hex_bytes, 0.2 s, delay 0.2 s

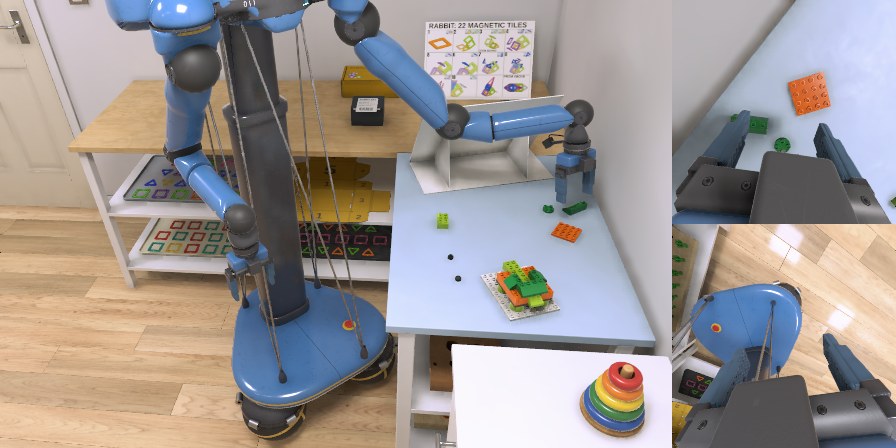R -270 1021 1090, 0 100 0, -83 0 -56, 94. L 612 902 1287, 9 97 -20, -91 0 -42, 82. Base. Camera 1756, -3 60 80, 100 5 0

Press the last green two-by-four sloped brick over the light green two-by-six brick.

8008008008008008000007547488B480381F7E81F9800800800
